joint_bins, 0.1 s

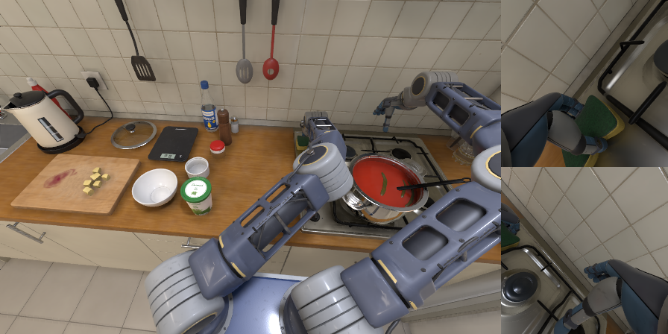R joints 63 58 71 71 -55 48 2, 801 -410 180, 0 0 -100, 100 0 0, 81, tips 12 -11 103, 18 89 104, 3 90 106, -11 90 102. L joints -52 70 -53 64 59 32 -4, 847 -190 16, 1 -4 -100, -100 6 -1, 40, tips 14 -8 105, 18 -62 106, 3 -60 106, -11 -58 103. Torso joints 574. Camera 140 6 644, 65 6 -76, 9 -100 0

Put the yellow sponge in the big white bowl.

128 128 128 129 128 127 128 255 128 128 128 128 128 128 128 128 128 128 128 128 125 125 130 135 129 124 125 80 128 128 128 128 128 128 128 128 128 128 126 128 129
